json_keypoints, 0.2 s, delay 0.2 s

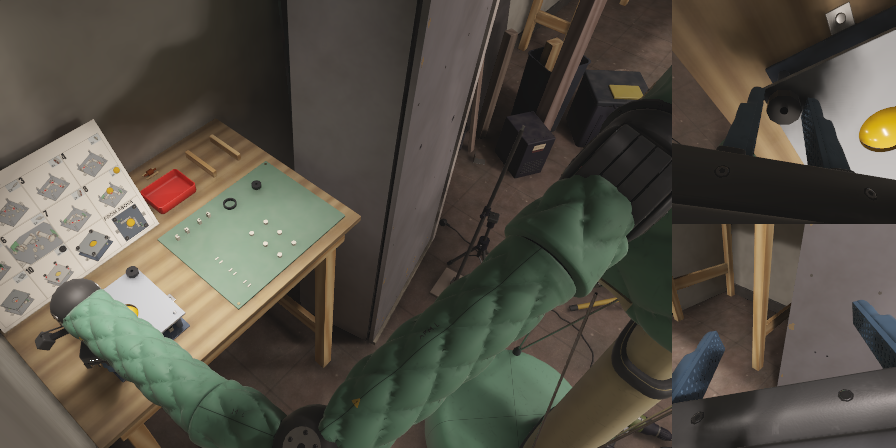R 243 -120 693, 80 58 -14, 59 -73 34, 110. L 623 856 940, 0 -1 -100, 82 -57 0, 33. Base. Camera -17 894 1983, 44 -45 -78, -69 -72 3
{"right": {"points": [147.1, -189.6, 710.4, 204.5, -72.3, 670.8, 281.6, -167.0, 715.4]}, "left": {"points": [623.1, 857.1, 1059.5, 644.8, 841.4, 939.6, 601.1, 871.3, 939.5]}, "base": [0.0, 0.0, 0.000]}

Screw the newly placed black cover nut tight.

{"right": {"points": [147.1, -189.9, 710.3, 204.4, -72.6, 670.7, 281.6, -167.2, 715.2]}, "left": {"points": [622.3, 855.4, 1060.1, 648.2, 860.9, 940.1, 596.3, 850.3, 940.1]}, "base": [0.0, 0.0, 0.001]}
